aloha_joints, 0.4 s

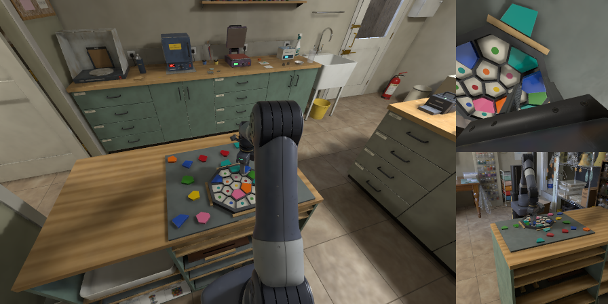R joints 14 45 76 0 59 -58, 557 -122 910, 0 0 -100, 70 -72 0, 47. Torso joints 499. Base. Camera 22 129 1532, 72 -22 -66, -29 -96 0
[0.241, 0.789, 1.320, -0.001, 1.030, -1.010, 0.43, 0.499, 0.000, 0.000, 0.000]

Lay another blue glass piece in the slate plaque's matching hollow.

[0.236, 0.792, 1.323, -0.001, 1.024, -1.008, 0.40, 0.499, 0.000, 0.000, 0.000]
